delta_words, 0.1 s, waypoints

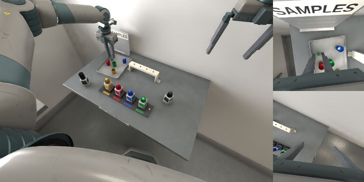R 364 267 379, 0 100 0, 97 0 -25, 128. L -183 496 663, 1 100 0, 91 0 -42, 27. Base. Camera 536, 0 81 58, 100 0 0

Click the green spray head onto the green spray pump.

R right 1 L down 18 near 1 close 1 B500500500
